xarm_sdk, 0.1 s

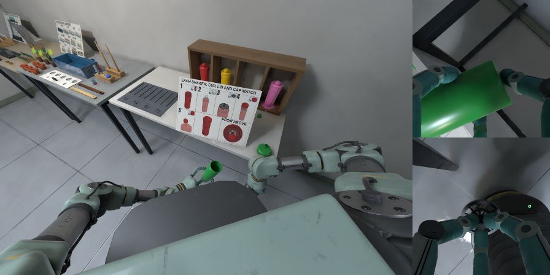R 251 -327 704, -10 -14 -98, -86 51 2, 7, tips 0 -12 146, 10 5 147, -10 5 147. L 386 -101 692, 32 -88 -34, 3 36 -93, 58, tips 0 33 146, 33 -20 146, -33 -21 146. Base. Head -15 52. Camera 97 -21 1438, 59 -16 -79, -26 -97 0
right.set_servo_cartesian([251.4, -326.8, 703.8, 178.9, -10.0, -120.2])
right.set_gripper_position(43)
right.move_thumb(0.0, -12.0, 146.0)
right.move_index(10.4, 5.5, 146.7)
right.move_middle(-9.7, 5.3, 146.9)
left.set_servo_cartesian([386.0, -100.9, 692.4, -109.8, 8.2, -162.8])
left.set_gripper_position(349)
left.move_thumb(0.0, 33.2, 145.8)
left.move_index(33.2, -19.9, 146.3)
left.move_middle(-33.2, -21.3, 146.1)
base.move(0.0, 0.0, 0.0)
head.move(-15.0, 52.1)

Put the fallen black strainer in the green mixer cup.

right.set_servo_cartesian([289.3, -305.0, 763.9, 175.0, -10.2, -104.5])
right.set_gripper_position(0)
right.move_thumb(0.0, -4.2, 142.2)
right.move_index(2.0, -0.4, 142.2)
right.move_middle(-0.9, 0.2, 142.4)
left.set_servo_cartesian([385.8, -101.0, 692.7, -109.8, 8.3, -162.8])
left.set_gripper_position(258)
left.move_thumb(-1.0, 22.2, 142.5)
left.move_index(-3.2, -9.0, 131.2)
left.move_middle(4.2, -10.4, 129.2)
base.move(0.1, 0.1, 0.0)
